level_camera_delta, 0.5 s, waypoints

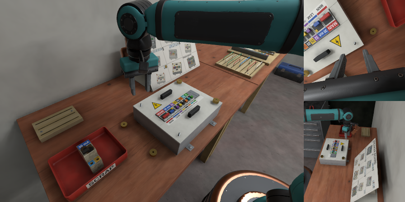R -31 323 432, 1 100 1, -91 1 -42, 42. Base. Camera 460, 2 66 75, 100 -3 0

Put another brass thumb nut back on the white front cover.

R438565446499390500500 B500500500
